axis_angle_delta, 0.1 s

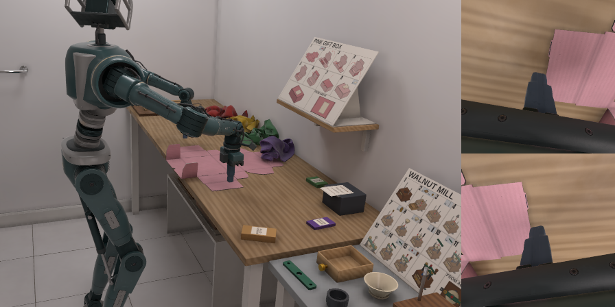R 462 -290 853, 1 1 -100, 8 -100 -1, 0. L 468 277 852, -1 -1 -100, -10 -99 1, 0. Base. Camera -277 -1863 1586, 40 85 -34, 91 -40 6

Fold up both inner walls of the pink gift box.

right position: 0.0 0.1 -0.7; rotation: -0.09 0.00 1.00 0.2
left position: 0.0 0.0 -0.7; rotation: 0.55 -0.68 0.48 0.1
base: 0.0 0.0 0.0
